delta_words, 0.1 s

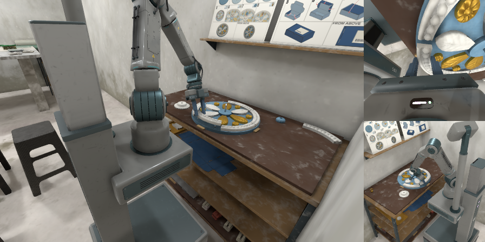R 101 385 782, 20 90 -39, 90 -1 44, 33. Base. Camera 458, 1 49 87, 100 -2 0

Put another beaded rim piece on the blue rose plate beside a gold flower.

R right 1 down 3 close 10 B500500500
